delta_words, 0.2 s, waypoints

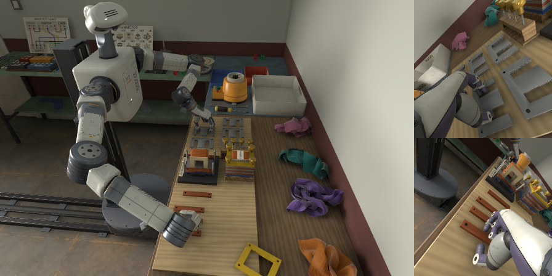R -87 792 490, 0 100 0, 11 0 99, 17, tips 17 24 106, 18 69 108, 6 44 74, -10 41 66, -21 39 59. L -25 775 1086, 3 100 0, -100 3 4, 42, tips 15 -19 124, 24 -75 125, 6 -76 125, -10 -40 66, -21 -39 59. Base. Camera 807, -1 61 79, 100 2 0

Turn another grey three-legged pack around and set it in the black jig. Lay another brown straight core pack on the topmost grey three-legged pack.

R down 4 near 1 tipaway 0 close 1t500500500i500500500m500500500r500500500l500500500 L left 1 down 1 open 1t500500500i500500500m500500500r500500499l500500500 B500500500
